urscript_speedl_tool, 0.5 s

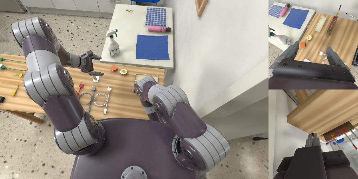R 166 916 264, 10 79 61, -88 -21 42, 7. L -212 695 515, 58 73 35, 20 30 -93, 94. Camera 983, 0 89 45, 100 0 0

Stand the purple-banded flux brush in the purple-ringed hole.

speedl(in_tool([-0.116, 0.120, -0.055, -0.21, -0.07, 1.95]), a=5) # right
rq_move(255) # right
speedl(in_tool([0.000, 0.000, 0.000, 0.00, 0.00, 0.00]), a=5) # left
rq_move(0) # left
